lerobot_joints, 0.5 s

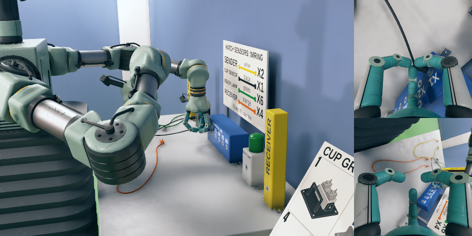R joints 67 55 -51 133 137 -79 53, 333 -84 248, -13 77 -63, 76 48 43, 34, tips 0 -25 133, 22 12 133, -22 12 133. L joints 87 34 -99 66 -120 95 63, 615 288 44, 2 5 -100, 52 85 6, 7, tips 0 11 133, 10 -6 132, -10 -6 133. Torso joints 396. Base. Camera 242 -1176 530, 19 94 -27, 98 -20 -3
{"right_j1.pos": 66.9, "right_j2.pos": 54.7, "right_j3.pos": -51.1, "right_j4.pos": 132.7, "right_j5.pos": 137.1, "right_j6.pos": -78.6, "right_j7.pos": 52.9, "right_grip.pos": 24, "right_thumb_x.pos": 0.0, "right_thumb_y.pos": -24.8, "right_thumb_z.pos": 132.6, "right_index_x.pos": 21.7, "right_index_y.pos": 12.5, "right_index_z.pos": 132.6, "right_middle_x.pos": -21.7, "right_middle_y.pos": 12.5, "right_middle_z.pos": 132.6, "left_j1.pos": 86.7, "left_j2.pos": 34.1, "left_j3.pos": -99.1, "left_j4.pos": 66.5, "left_j5.pos": -120.2, "left_j6.pos": 95.1, "left_j7.pos": 62.8, "left_grip.pos": 5, "left_thumb_x.pos": 0.0, "left_thumb_y.pos": 11.2, "left_thumb_z.pos": 132.7, "left_index_x.pos": 10.1, "left_index_y.pos": -6.0, "left_index_z.pos": 132.0, "left_middle_x.pos": -9.6, "left_middle_y.pos": -6.3, "left_middle_z.pos": 133.3, "t1.pos": 395.5, "forward.pos": 0.0, "left.pos": 0.0, "turn_left.pos": 0.0}

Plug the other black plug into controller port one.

{"right_j1.pos": 67.0, "right_j2.pos": 54.8, "right_j3.pos": -51.0, "right_j4.pos": 133.0, "right_j5.pos": 137.1, "right_j6.pos": -78.5, "right_j7.pos": 53.1, "right_grip.pos": 24, "right_thumb_x.pos": 0.0, "right_thumb_y.pos": -25.5, "right_thumb_z.pos": 132.4, "right_index_x.pos": 21.1, "right_index_y.pos": 12.7, "right_index_z.pos": 132.8, "right_middle_x.pos": -21.1, "right_middle_y.pos": 12.7, "right_middle_z.pos": 132.8, "left_j1.pos": 86.7, "left_j2.pos": 34.5, "left_j3.pos": -99.1, "left_j4.pos": 67.2, "left_j5.pos": -120.2, "left_j6.pos": 95.3, "left_j7.pos": 63.1, "left_grip.pos": 3, "left_thumb_x.pos": 0.0, "left_thumb_y.pos": 9.3, "left_thumb_z.pos": 131.5, "left_index_x.pos": 9.3, "left_index_y.pos": -5.2, "left_index_z.pos": 131.8, "left_middle_x.pos": -7.5, "left_middle_y.pos": -4.1, "left_middle_z.pos": 131.5, "t1.pos": 395.5, "forward.pos": -0.3, "left.pos": 0.0, "turn_left.pos": 0.1}
